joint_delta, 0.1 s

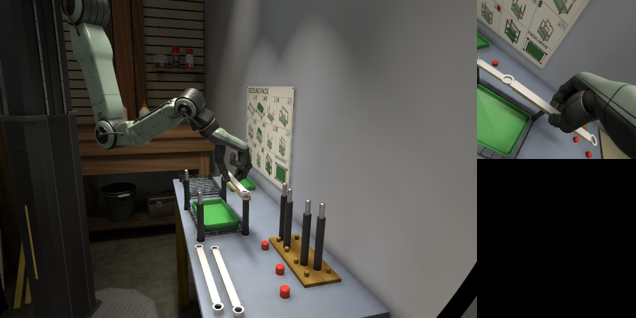R joints 24 8 108 27 -86 -42, 575 -99 202, 4 0 -100, 92 39 3, 13, tips 19 41 148, 31 73 149, 7 72 150, -13 52 67. Torso joints 759. Base. Camera 684 -1015 476, -10 97 -23, 99 10 2

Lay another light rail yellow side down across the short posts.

R460484528486503537487t502527489i498486495m500485493r500500500 B500500500
